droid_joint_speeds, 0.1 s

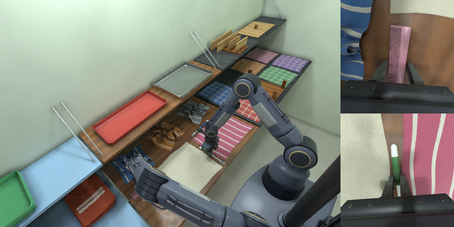R joints -10 56 -9 104 -30 25 32, 450 -150 15, 0 0 -100, 0 -100 0, 14. L joints 13 66 8 65 -36 51 -76, 602 255 12, 0 0 -100, -100 0 0, 47. Torso joints 517. Base. Camera 80 439 1013, 55 -47 -69, -71 -69 -10

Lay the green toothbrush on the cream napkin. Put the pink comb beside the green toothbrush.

[0.00, 0.00, 0.00, 0.00, 0.00, 0.00, 0.00, 0.89, 0.00, 0.00, 0.00, 0.00, 0.00, 0.00, 0.00, 0.59, 0.000, 0.000, 0.000, 0.00]
